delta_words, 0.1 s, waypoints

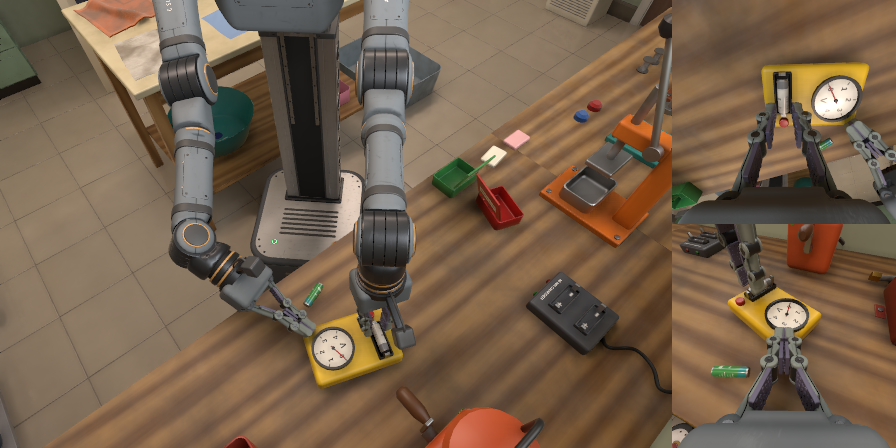R -67 679 272, 78 44 -44, -49 0 -87, 0. L 54 659 270, 2 100 -6, -95 0 -31, 21. Camera 1546, -2 82 58, 100 2 0

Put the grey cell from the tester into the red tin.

R down 6 away 1 tipaway 0 L down 11 near 1 tipaway 0
